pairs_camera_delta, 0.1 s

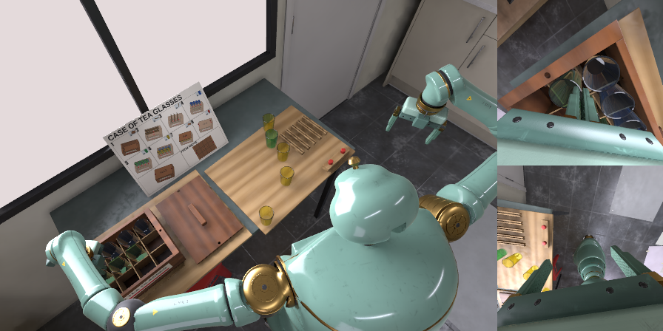R 507 -102 913, 4 51 86, 89 37 -26, 110. L -485 344 952, 4 58 81, 9 -81 58, 5. Base. Camera 1066, -5 -52 -85

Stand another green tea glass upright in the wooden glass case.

R: position x=+0 y=+0 z=+0 | L: position x=+0 y=+1 z=+2 rotation rx=+0.1 ry=-0.1 rz=+0.0 grip=-5
